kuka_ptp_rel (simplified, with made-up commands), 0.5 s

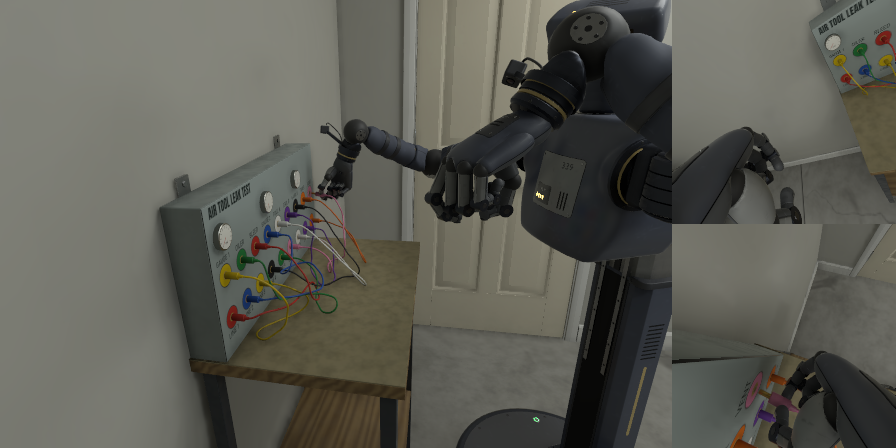R joints 37 64 -16 101 61 -95 145, 563 -447 1013, 67 42 -62, -24 -66 -71, 2, tips 19 35 106, 18 57 108, 6 46 62, -10 43 55, -22 42 51. L joints 94 68 -53 119 83 -101 46, 457 301 1188, 0 0 -100, -100 1 0, 11, tips 18 -28 106, 17 -66 108, 6 -43 74, -10 -40 66, -22 -39 59. Torso joints 680. Base. Camera 682 734 1369, -13 -93 -35, -99 15 -5

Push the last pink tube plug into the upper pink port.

R: PTP_REL {A1 0.47, A2 -0.33, A3 -0.32, A4 -0.87, A5 -0.39, A6 0.28, A7 -0.89}
R: GRIP(0.0)
L: GRIP(11.0)
